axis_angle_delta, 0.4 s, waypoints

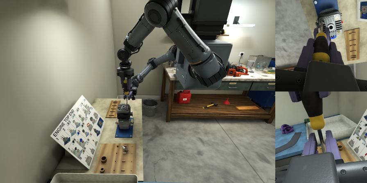R 434 24 307, 17 98 0, 98 -17 0, 20. L 435 30 391, -2 -1 -100, 90 -43 -1, 30. Base. Camera 354 832 772, 1 -89 -46, -100 -1 0

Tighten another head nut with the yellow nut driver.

right position: 0.0 0.0 0.0; rotation: 0.45 -0.39 -0.81 0.2; gripper: 0.7
left position: 0.0 -0.5 -0.1; rotation: 0.01 -0.03 -1.00 47.2; gripper: 2.1
base: 0.0 0.0 0.0
